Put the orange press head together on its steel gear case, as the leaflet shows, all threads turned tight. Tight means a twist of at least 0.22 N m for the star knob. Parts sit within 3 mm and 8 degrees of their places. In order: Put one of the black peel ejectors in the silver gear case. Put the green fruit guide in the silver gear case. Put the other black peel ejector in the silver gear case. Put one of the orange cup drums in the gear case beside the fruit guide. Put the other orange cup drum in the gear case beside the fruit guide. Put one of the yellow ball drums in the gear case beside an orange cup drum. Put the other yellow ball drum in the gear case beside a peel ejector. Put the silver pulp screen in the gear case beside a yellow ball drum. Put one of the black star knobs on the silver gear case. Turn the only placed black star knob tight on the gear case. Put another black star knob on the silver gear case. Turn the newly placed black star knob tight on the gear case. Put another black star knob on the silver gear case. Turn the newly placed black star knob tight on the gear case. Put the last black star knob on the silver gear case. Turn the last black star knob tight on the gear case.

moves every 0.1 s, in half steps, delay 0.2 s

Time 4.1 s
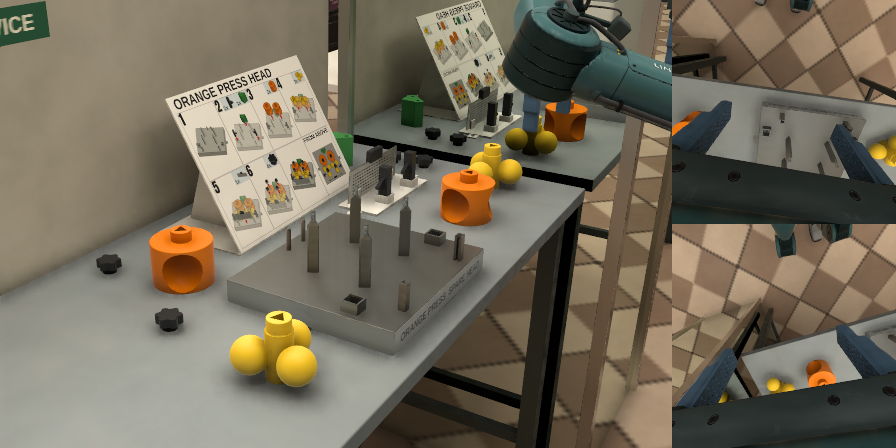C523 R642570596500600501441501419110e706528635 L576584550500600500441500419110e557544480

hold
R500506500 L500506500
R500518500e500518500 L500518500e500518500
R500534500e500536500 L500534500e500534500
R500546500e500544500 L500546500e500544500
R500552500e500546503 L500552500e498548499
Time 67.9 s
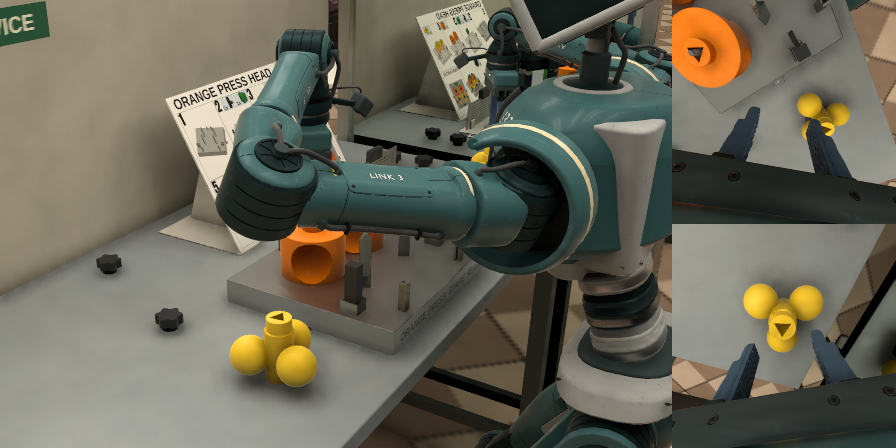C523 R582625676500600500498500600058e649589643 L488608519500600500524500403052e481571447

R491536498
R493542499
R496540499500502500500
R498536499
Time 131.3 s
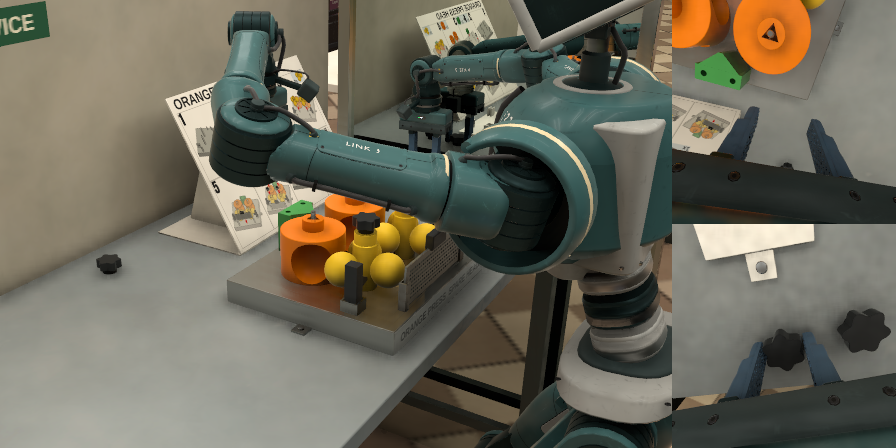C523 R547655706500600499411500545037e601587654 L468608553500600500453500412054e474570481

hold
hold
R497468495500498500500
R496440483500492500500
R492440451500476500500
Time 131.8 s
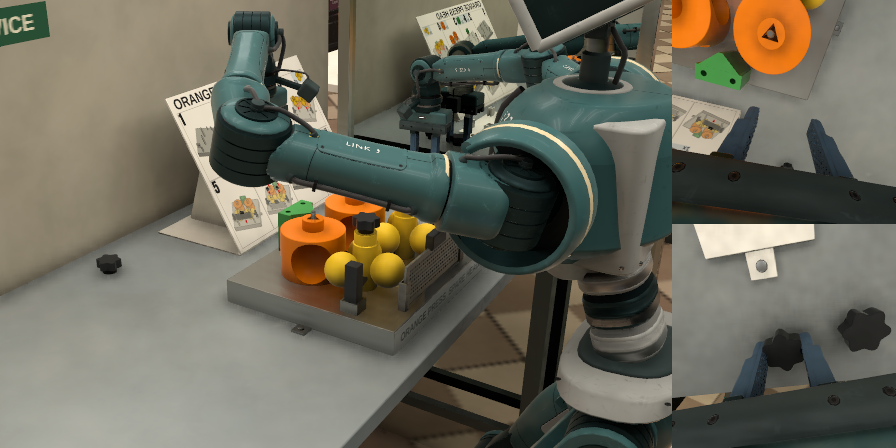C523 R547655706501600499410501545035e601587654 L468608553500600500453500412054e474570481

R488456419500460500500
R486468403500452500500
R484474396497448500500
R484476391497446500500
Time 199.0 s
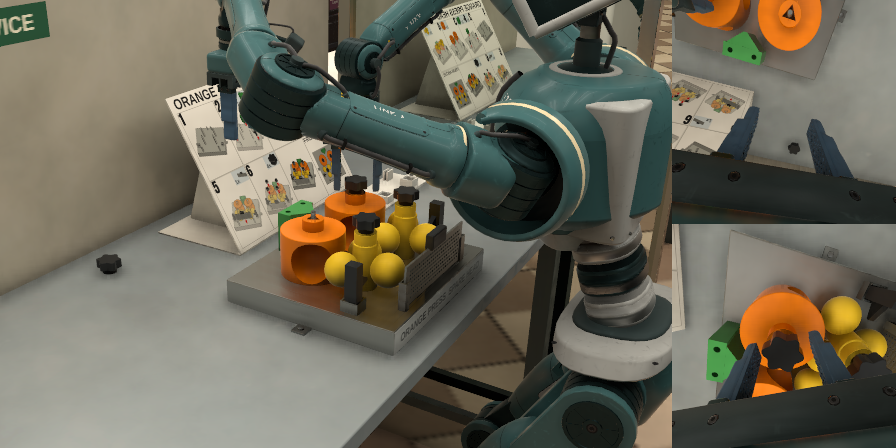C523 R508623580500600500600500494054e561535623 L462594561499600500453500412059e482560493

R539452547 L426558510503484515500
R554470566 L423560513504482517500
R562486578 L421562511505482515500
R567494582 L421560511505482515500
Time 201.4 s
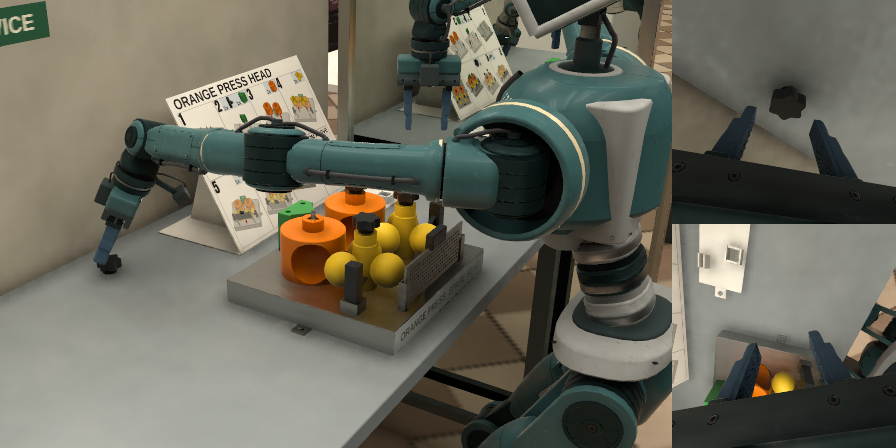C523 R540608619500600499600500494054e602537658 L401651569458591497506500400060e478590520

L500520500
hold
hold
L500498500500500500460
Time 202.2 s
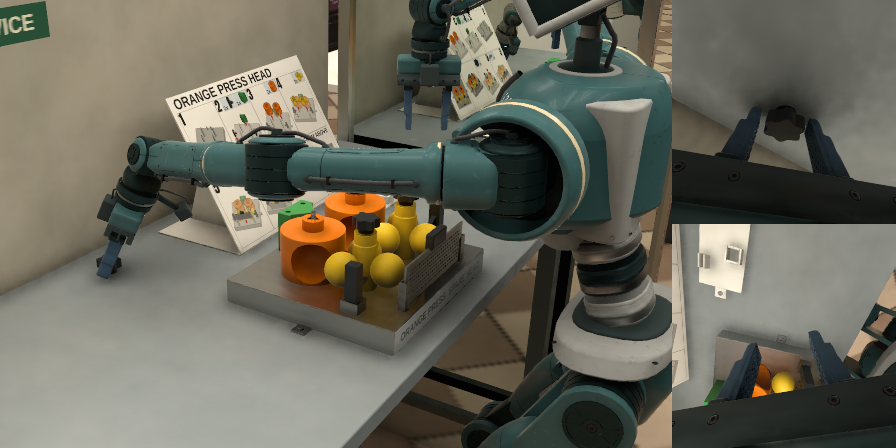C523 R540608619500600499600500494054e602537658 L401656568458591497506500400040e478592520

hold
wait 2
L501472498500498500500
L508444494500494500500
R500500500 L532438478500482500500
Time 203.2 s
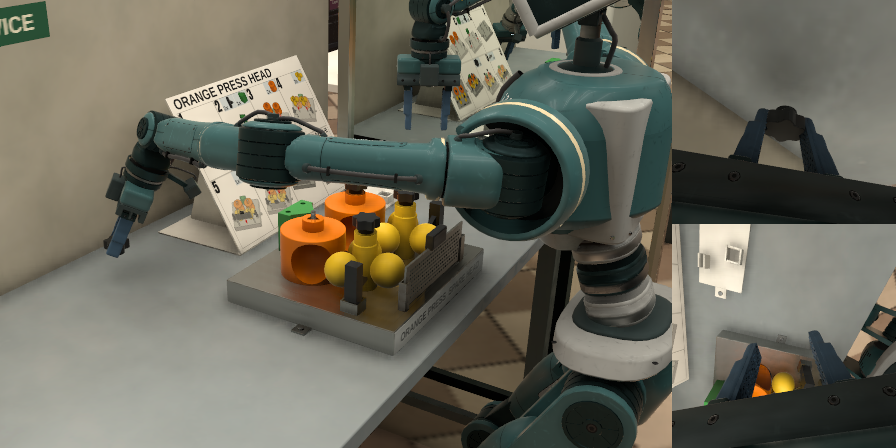C523 R540608619500600499600500494054e602537658 L408644564458590491520500402035e477583511

L592468452500446497500
L592468461498448499500
L595466466498446499500e507476474
L597466473500446497500e507474482
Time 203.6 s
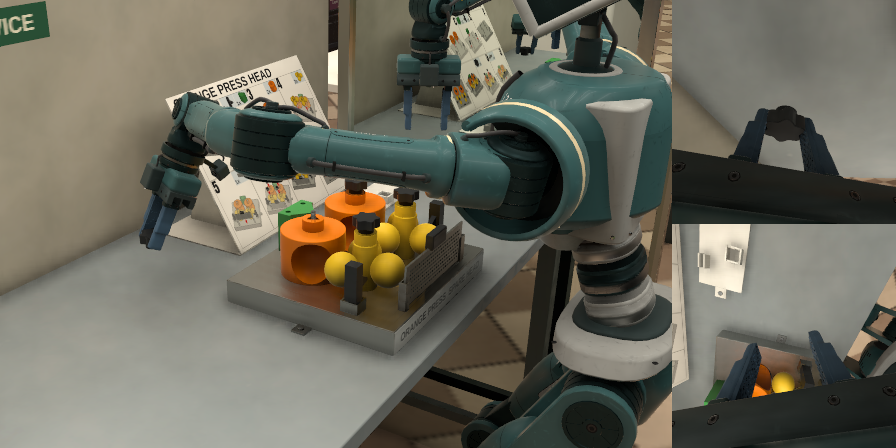C523 R540608619500600499600500494054e602537658 L426636553464591477555501416035e477576499

L598466479500446497500
L598466487498446499500e507472498
L602466495498446499500e512450508
L602468501500448497500e518434516
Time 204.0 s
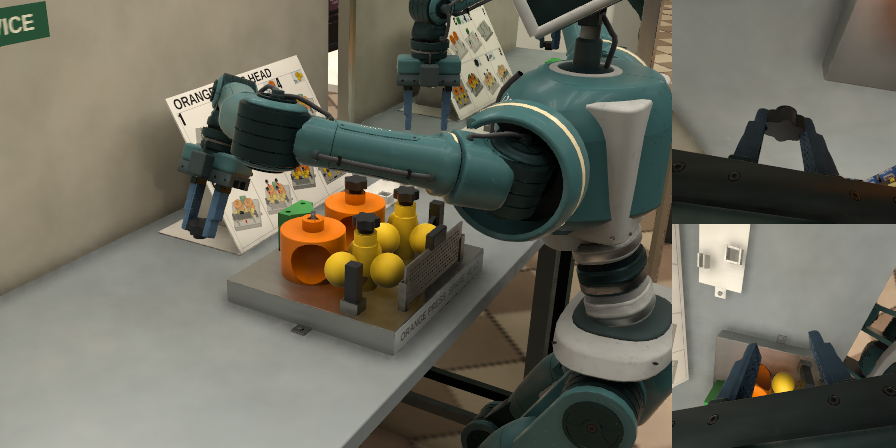C523 R540608619500600499600499494054e602537658 L450628547478591464586501449035e479569494

L601468508500448497500e518440519
L602468514500448497500e514460520
L599468517498450499500
L581474517498460499500
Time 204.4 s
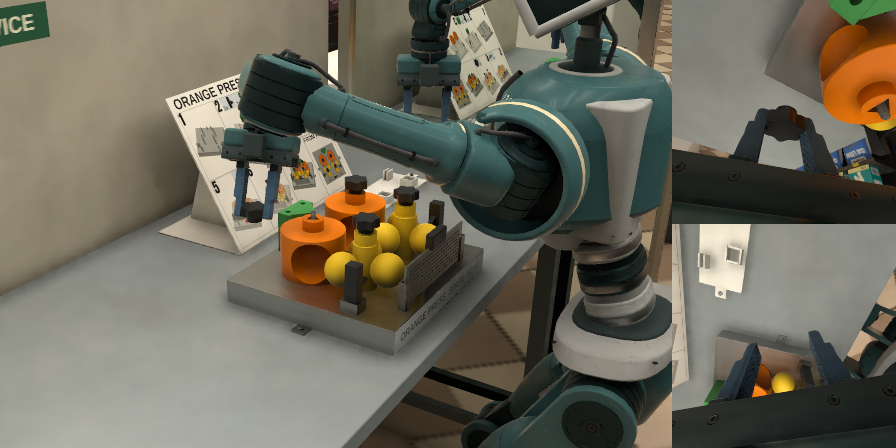C523 R540608619500600499600500494054e602536658 L469621547491591459598501481035e482559496

L562480514501470498500
L537488509501480498500
L517494504
hold
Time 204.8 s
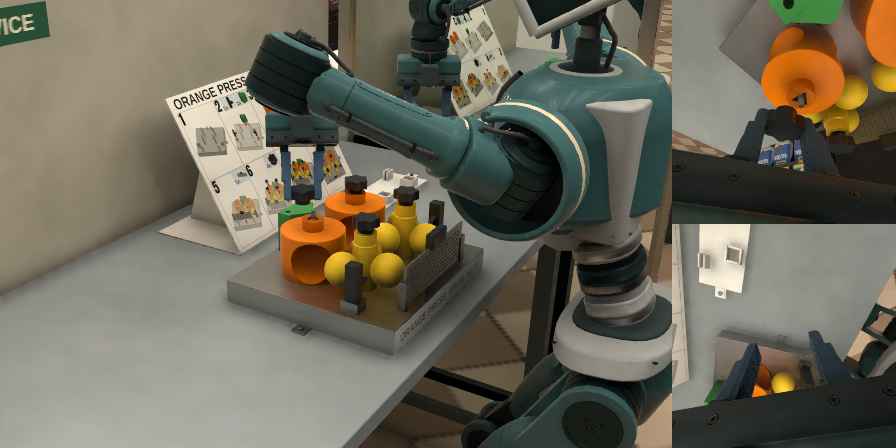C523 R540608619500600499600500494054e602537658 L487616550504591458599501511035e484555499

L502500501500498500500
hold
hold
L500512497500498497500
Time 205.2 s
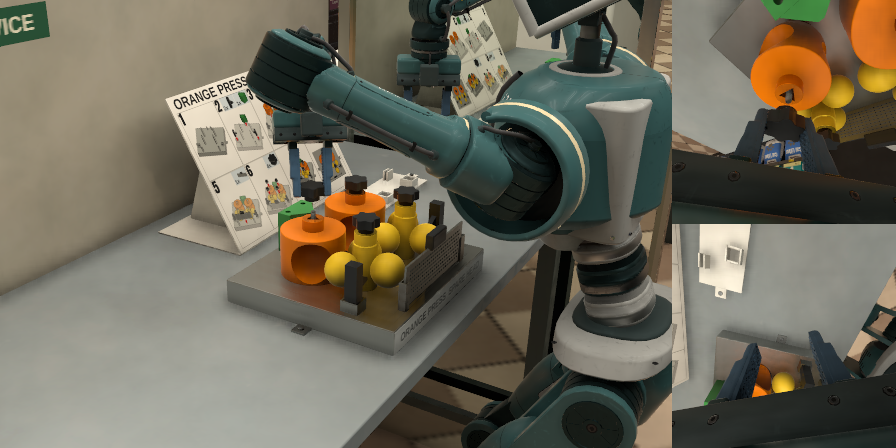C523 R540608619500600499600500494054e602537658 L489615551506591458599501515035e484554500

L501524496
L503524497498498499500
L501520498
L500518500
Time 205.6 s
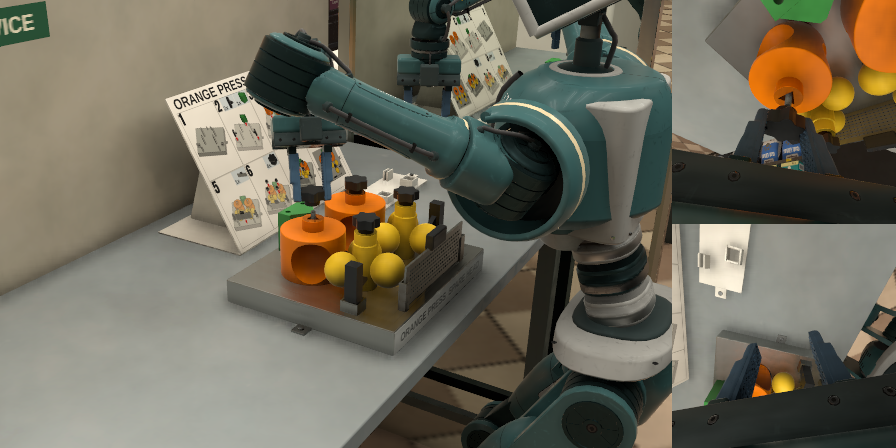C523 R540608619500600499600500494054e602537658 L489617550507590458599500516035e484556499

L500516500
L500510500
hold
hold
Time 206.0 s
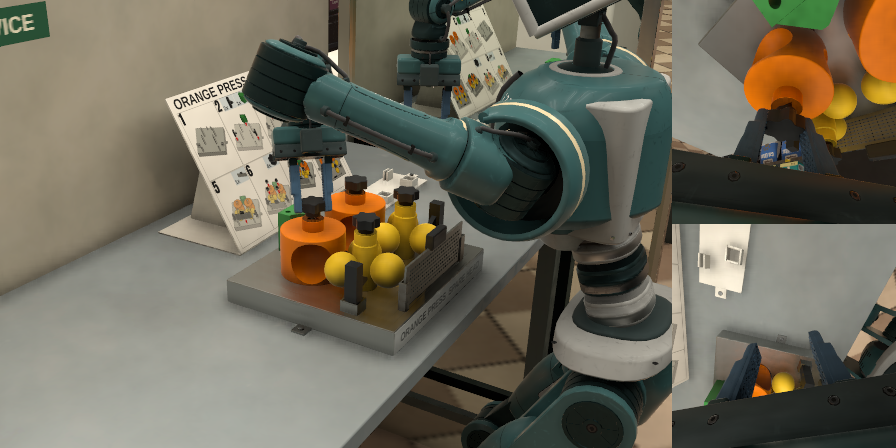C523 R540608619500600499600500494054e602537658 L490621550508590457599499517035e483557500

L497502500500500500517
hold
hold
hold
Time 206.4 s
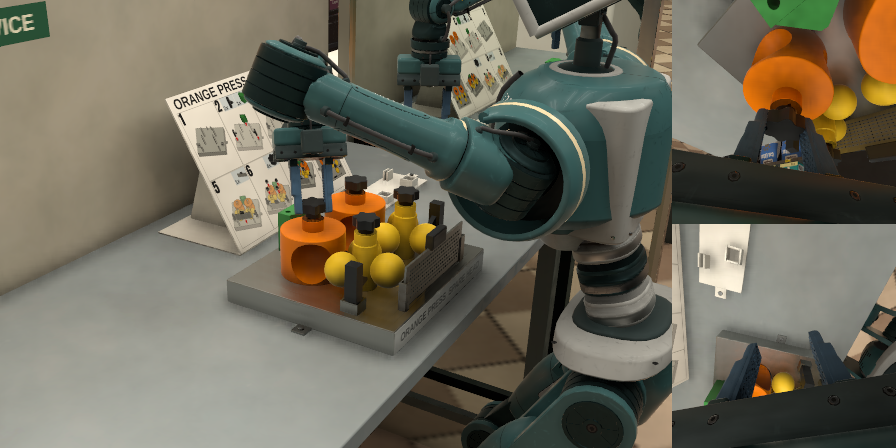C523 R540608619500600499600500494054e602537658 L490622550508590457599500517040e483557500

hold
hold
L502500501507500501500
L502500501516500503500
L500500500524500505500
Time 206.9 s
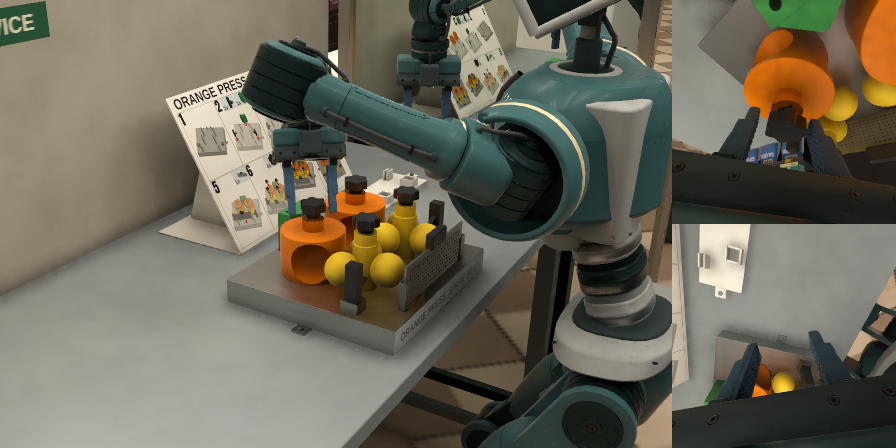C523 R540608619500600499600500494054e602537658 L489622550508590457599500517052e483558500

L500502503530500505500
L500502503533500505500e508506438
L500500503534500506500
L500500503533500505500
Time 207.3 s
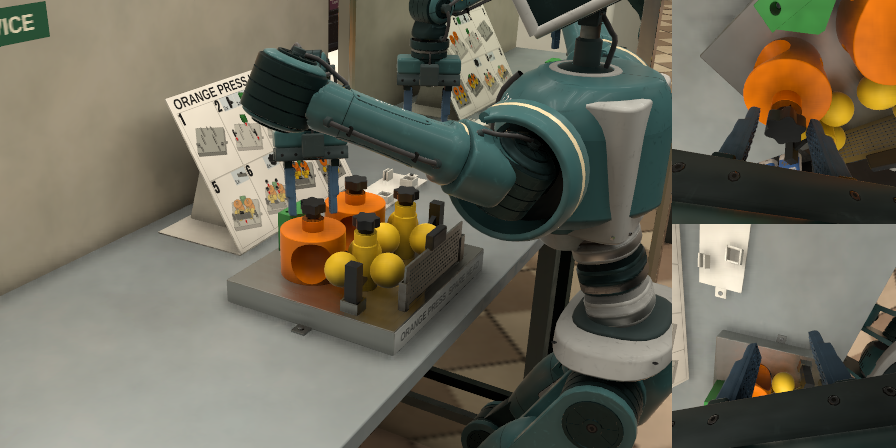C523 R540608619500600499600500494054e602537658 L490622551505596474599500517052e483559491

L500500503526500504500
L500498503517500502500
L500498500507500501500
L500500500
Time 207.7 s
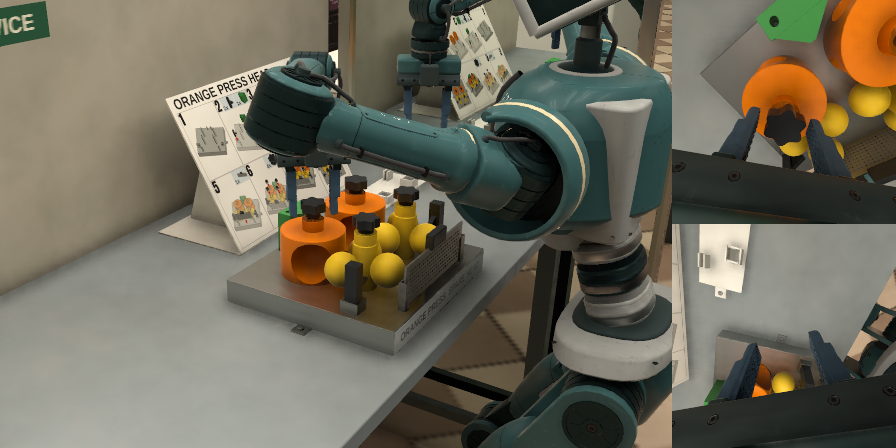C523 R540608619500600499600500494054e602537658 L490622551501600497599500517052e485561478

hold
hold
L500502500
L499502502500492500500
L499502502500460500500
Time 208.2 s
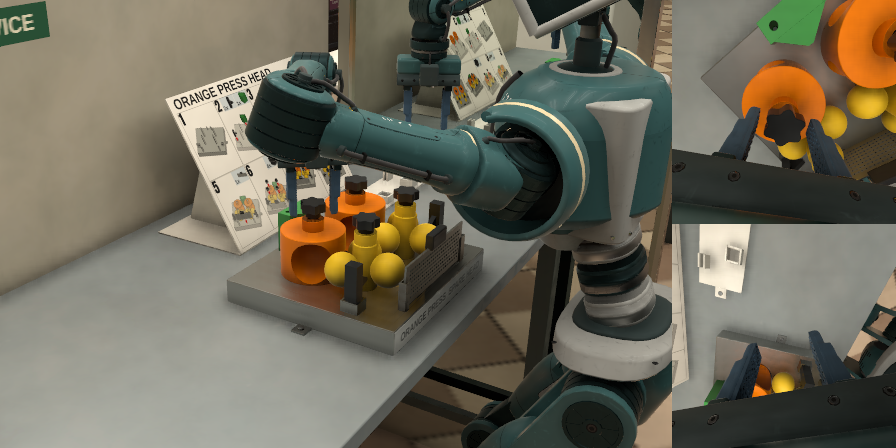C523 R540608619500600499600500494054e602537658 L490622551500600500599500517052e486562477

L500502500500428500500
L500500500500412500500e506484502
L500500500500408500500
L500500500500410500500
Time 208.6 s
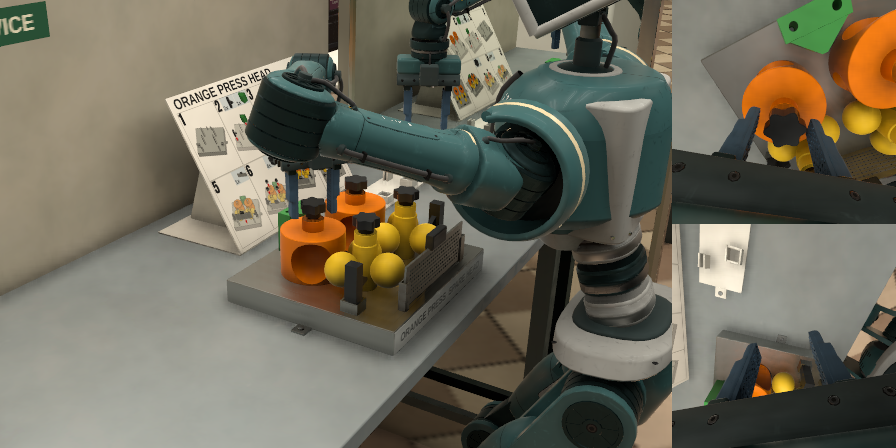C523 R540608619500600499600500494054e602537658 L489623551500600500590500544052e486562477

L500500500498410499500
L500500500498408499500e506482505
L500500500499408502500
L501500498499408502500
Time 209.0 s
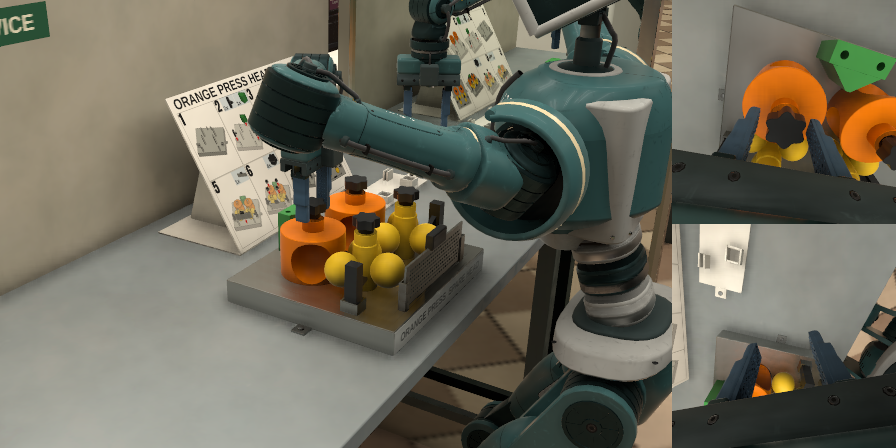C523 R540608619500600500600500494054e602537658 L489623551501600500540500591052e487559477

L500500500500408500500
L500500500500408500500
L500498500500414500500e509482502
L500498500500446500500
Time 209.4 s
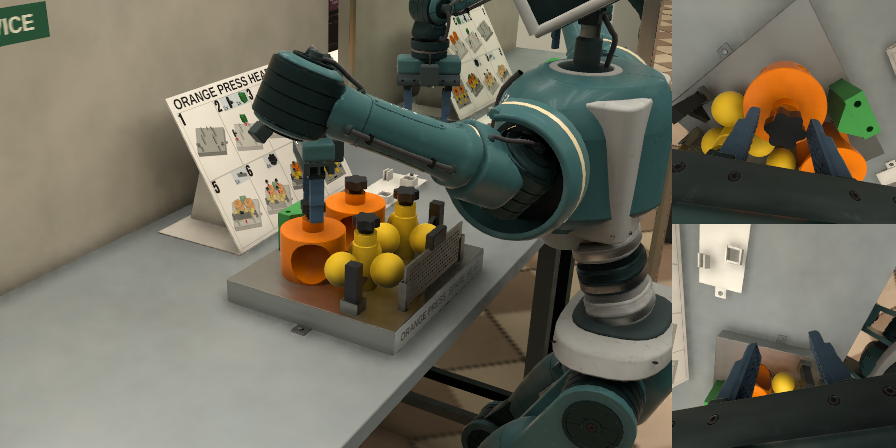C523 R540608619500600499600500494054e602536658 L489623551500600500472500596052e488556478

L500500500
hold
L500502500500500500497
L500500500
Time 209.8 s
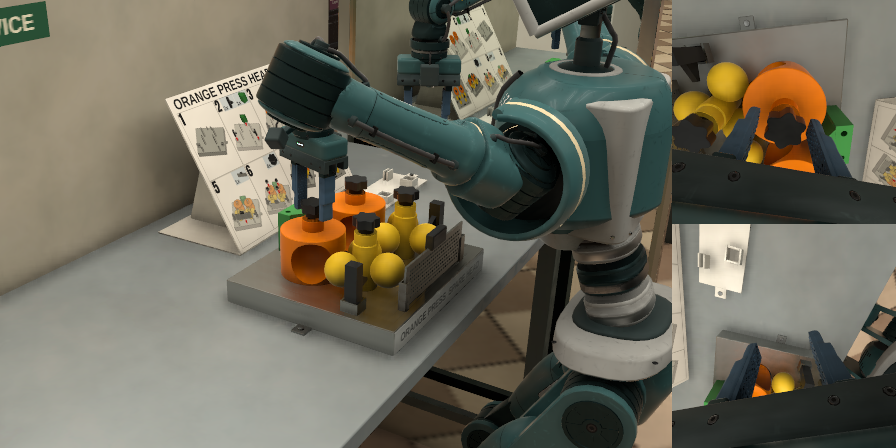C523 R540608619500600499600500494054e602537658 L489622551500600500436500577052e489553478

L500500500500500500497
hold
L500500500500500500497
hold
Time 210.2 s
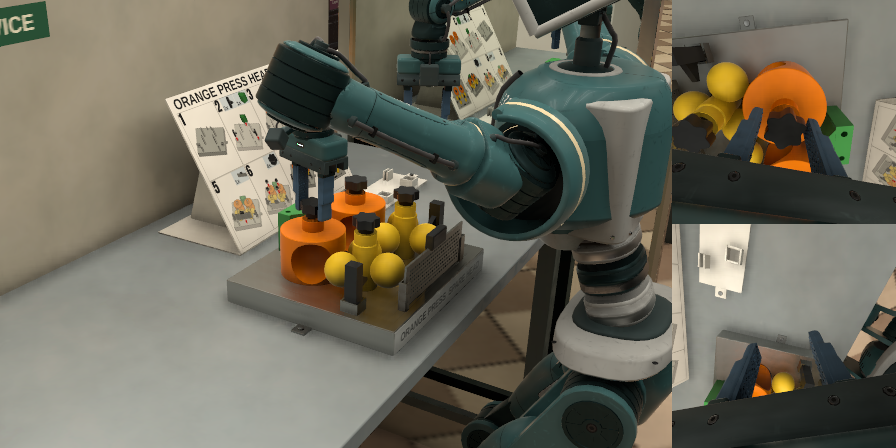C523 R540608619500600499600500494054e602537658 L489622551500600500436500577046e489553478

L500500500500500500497
hold
L500500500500500500497
hold
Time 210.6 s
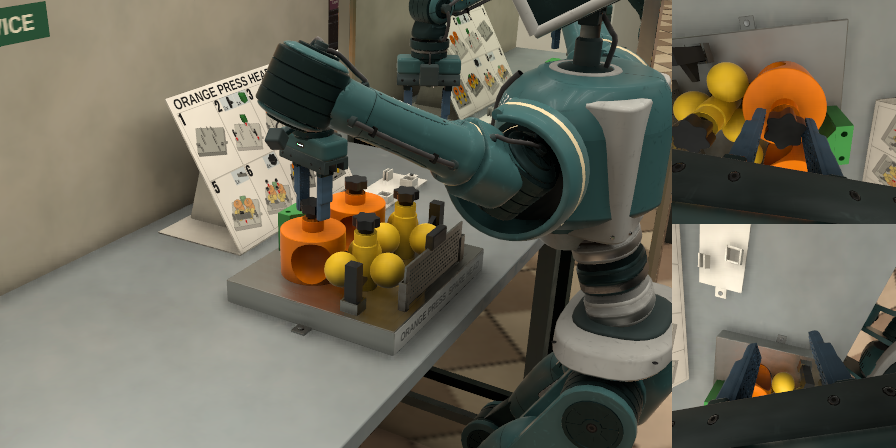C523 R540608619500600499600500494054e602537658 L489622551500600500436500577040e489553478

L500500500500500500497
hold
L501500498500502500497
hold
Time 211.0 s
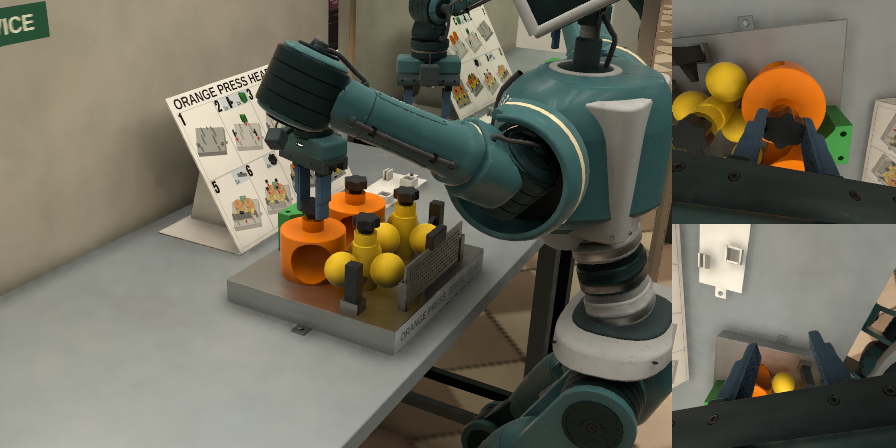C523 R539608619500600499600500494054e602537658 L489622552500600500436500577036e489553478

L501500498498506499500
L501500498498542499500
L501500498500582500500
L501500498500598500500e494514498
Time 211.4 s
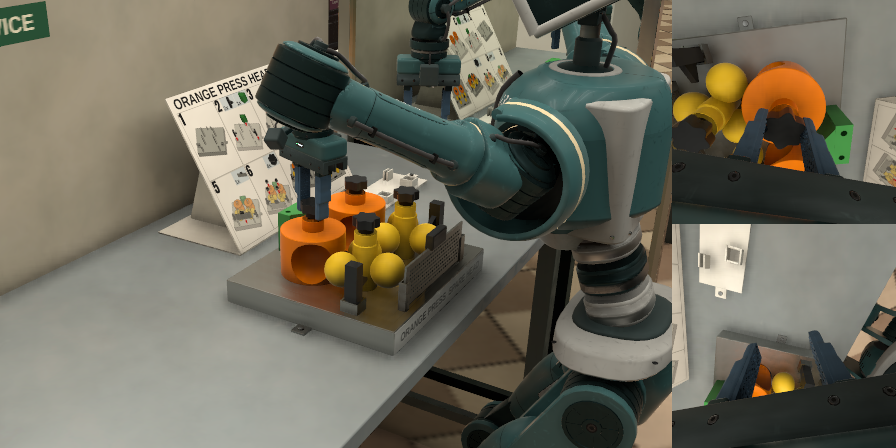C523 R539608619500600499600500494054e602537658 L489622552500600500437500578036e489553478

L501500498500600500500
L501500498500602500500
L501500498500602500500e495512496
L501500498500602500500
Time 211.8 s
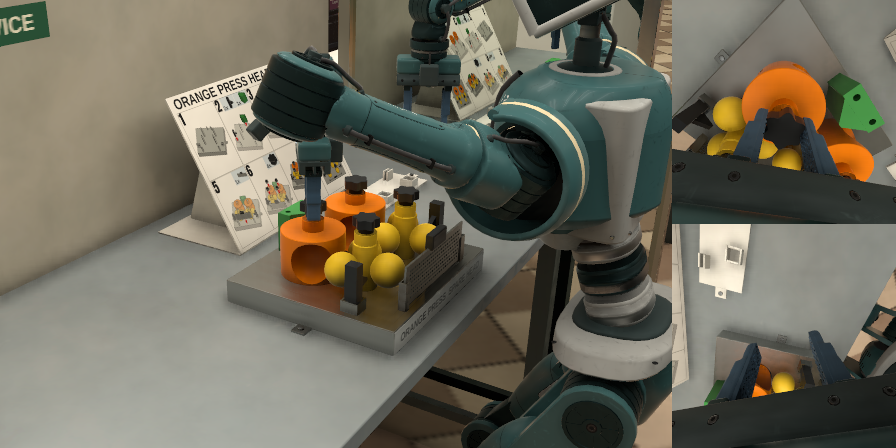C523 R539608619500600499600500494054e602537658 L489622552500600500500500600036e488557478

L503500497500602500500
L503500497500602500500
L503500497500604500500e497510497
L501500496500602500500
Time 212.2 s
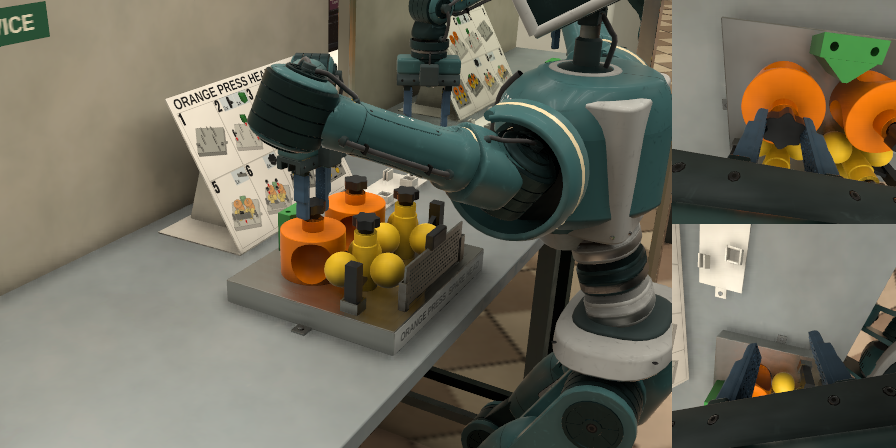C523 R539608619500600499600500494054e602537658 L489623552500600500569500573036e486560477

L501500496500602500500
L501500496500602500500e497512497
L500500497500602500500
L500500497500604500500
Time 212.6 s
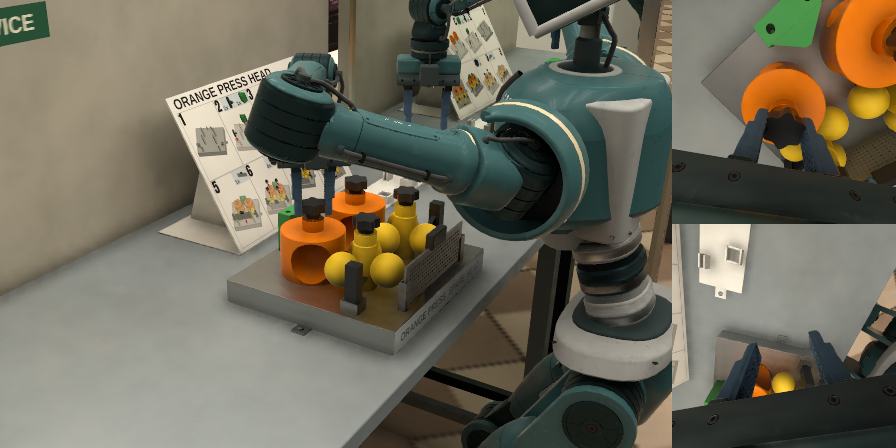C523 R540608619500600499600500494054e602537658 L489623552500600500600500504036e485563477

L500500497500602500500e497510497
L500500497500602500500
L500500497500602500500
L500500497500600500500e498508499
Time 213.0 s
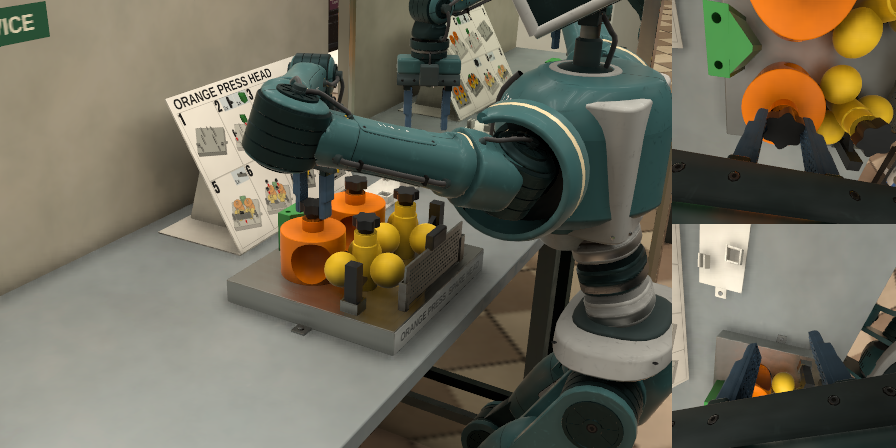C523 R540608619500600499600500494054e602537658 L490623552500600500575500433036e485565477

L498500499500600500500
L498500499500602500500
L498500499502602501500e498508496
L498500499502600501500
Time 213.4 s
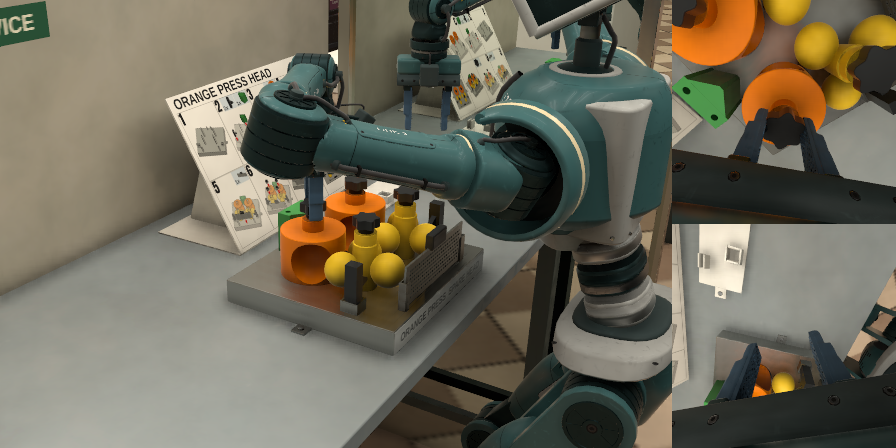C523 R540608619500600499600500494054e602537658 L490623552500600500507500400036e484567477

L498500499500602500500
L498500499500602500500e498506499
L500500500500592500500
L500500500500558500500
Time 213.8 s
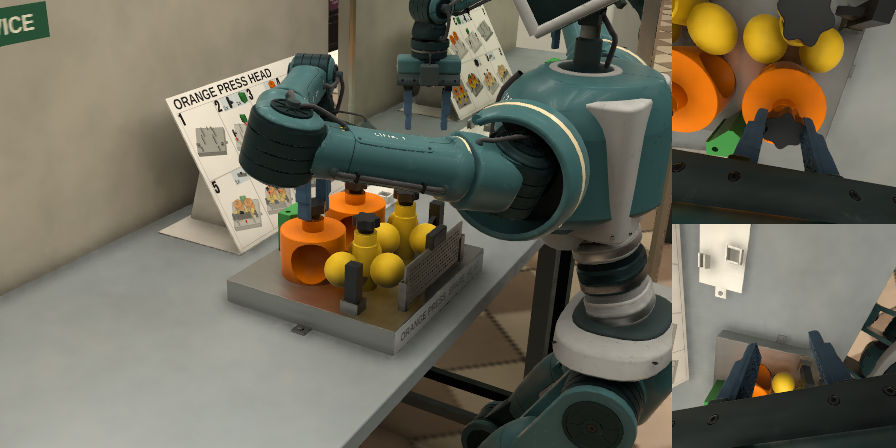C523 R540608619500600499600500494054e602537658 L490623551500600500428500430036e483570477

L500500500500520500500
hold
hold
L500500500500500500513
